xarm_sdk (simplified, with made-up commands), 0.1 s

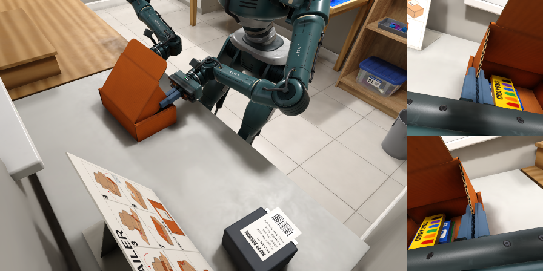R 487 -137 98, 98 -1 -20, -1 -100 -1, 2. L 487 71 99, 98 1 -20, 1 -100 2, 2. Base. Camera 861 638 653, -49 -49 -72, -74 67 5
right.set_servo_cartesian([487.0, -137.4, 97.9, -176.8, -78.7, -3.9])
right.set_gripper_position(16)
left.set_servo_cartesian([486.9, 70.7, 99.4, 175.0, -78.3, 5.6])
left.set_gripper_position(16)
base.move(0.0, 0.0, 0.0)

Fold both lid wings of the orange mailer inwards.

right.set_servo_cartesian([486.9, -137.5, 97.7, -176.7, -78.7, -4.0])
right.set_gripper_position(124)
left.set_servo_cartesian([487.1, 70.7, 99.4, 175.5, -78.5, 5.3])
left.set_gripper_position(2)
